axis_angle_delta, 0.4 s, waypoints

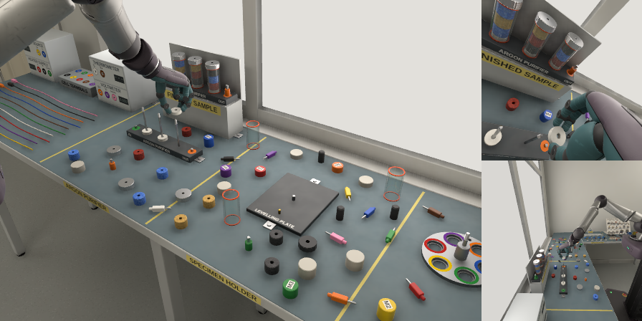R 618 143 151, 0 0 -100, 99 -10 0, 23, tips 15 26 124, 24 63 125, 6 65 125, -10 42 59, -22 41 53. Base. Camera 103 -806 665, 51 66 -55, 78 -63 -4

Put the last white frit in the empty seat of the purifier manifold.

position: 0.3 1.3 -1.9; rotation: 0.07 -0.12 0.99 1.8; gripper: 0.8; thumb: 0.0 0.7 -0.2; index: -0.1 -0.3 -0.1; middle: 0.0 -0.3 -0.1; ring: 0.0 0.0 0.0; little: 0.0 0.0 0.0
base: 0.0 0.0 0.0
